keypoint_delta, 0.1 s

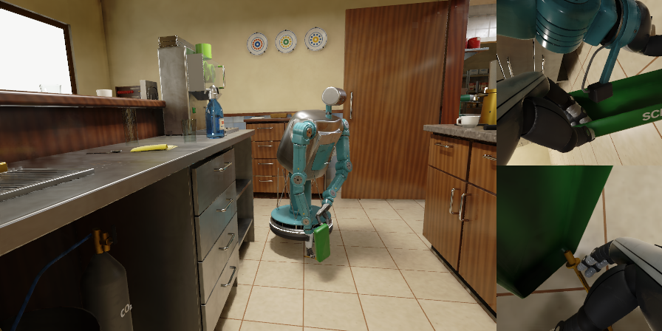R 425 912 1789, 60 74 32, -56 67 -49, 88, tips 15 -5 125, 21 98 125, 4 98 125. L 458 709 1694, 24 73 -64, 96 -9 26, 0, tips 16 -39 124, 21 -52 125, 5 -53 125. Base. Camera 1026, -1 18 98, 100 4 0

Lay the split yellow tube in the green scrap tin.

R499500497496503498502497506t500504501i500496501m500499500 L498499500499499499499499499t502486495i499509496m500508496 B500500500
